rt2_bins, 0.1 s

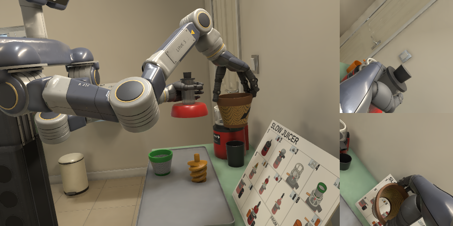R 618 -42 372, -1 -1 -100, 93 37 -1, 96, tips 15 -12 123, 21 104 124, 4 104 125, -13 100 122, -28 100 104. L 536 177 387, 99 -17 0, -17 -98 -4, 5, tips 14 -28 121, 18 -51 123, 4 -45 121, -12 -50 122, -30 -52 107. Base. Camera 475 -851 502, -6 98 -20, 99 4 -10

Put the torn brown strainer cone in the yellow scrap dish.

0 128 128 128 128 128 128 26 128 128 128 128 128 128 128 128 128 128 128 128 128 128 128 128 128 128 128 128 128 255 128 128 128 128 128 128 128 128 128 128 128 128 128 128 128 128 128 128
